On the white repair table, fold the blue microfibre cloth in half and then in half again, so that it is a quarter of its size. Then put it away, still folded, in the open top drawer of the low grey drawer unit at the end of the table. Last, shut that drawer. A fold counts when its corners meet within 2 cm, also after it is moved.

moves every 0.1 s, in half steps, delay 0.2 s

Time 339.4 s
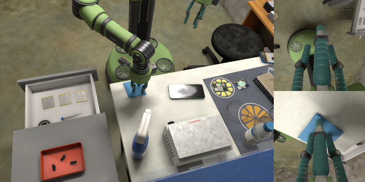C559 R509694370500600500489500401031e458627416 L567661435478591464432459439046e646616477

R500504500
hold
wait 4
R498504507
R497504514
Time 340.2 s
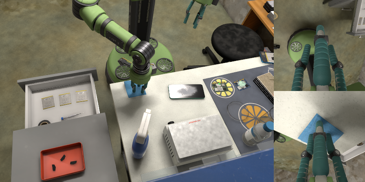C559 R509695370500600500489500401028e458628416 L567661435478591464432459439046e646616477

R494504519
R493504522
R492504524
R492504524
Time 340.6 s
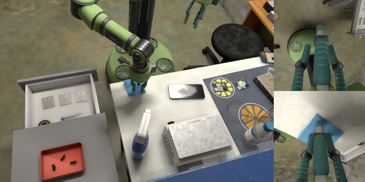C559 R509695372500600500489500401028e456628416 L567661435478591464432459439046e646616477

R492504524
R493504520
R497504514
R498502507
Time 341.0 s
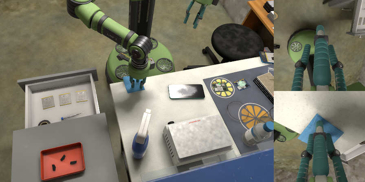C559 R508695376500600499489500401028e453627417 L567661435478591464432459439046e646616477

R499492503
R498478501
R497466503
R498460507499502498504e491476505
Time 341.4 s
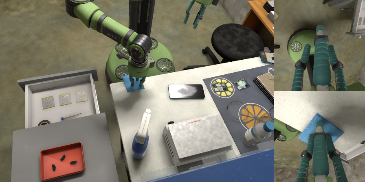C559 R508694377500600500489500401028e452627418 L567661435478591464432459439046e646616477

R499470509498512494500
R500482506496524489508
R498494507494534485500
R498498507492536484503
